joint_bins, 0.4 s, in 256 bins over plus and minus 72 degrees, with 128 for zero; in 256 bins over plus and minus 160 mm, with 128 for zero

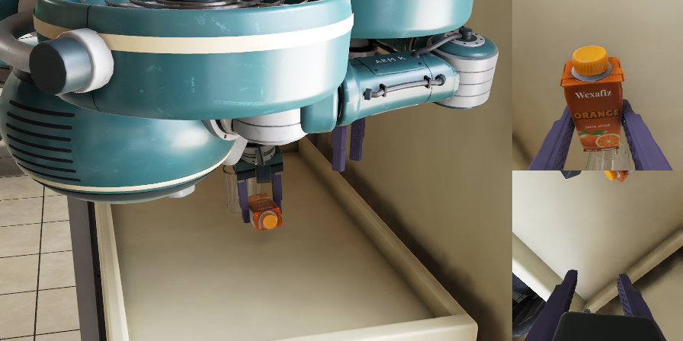R joints 92 43 -80 108 -85 100 158, 325 -155 1227, 0 0 -100, 100 -4 0, 46. L joints 78 10 -103 85 -119 77 -52, 389 36 1063, 29 9 -95, -69 71 -14, 47. Torso joints 783. Camera -660 -596 1631, 79 49 -37, 52 -85 0

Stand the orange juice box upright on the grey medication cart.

128 128 128 128 128 128 128 147 124 143 138 139 131 117 141 130 128
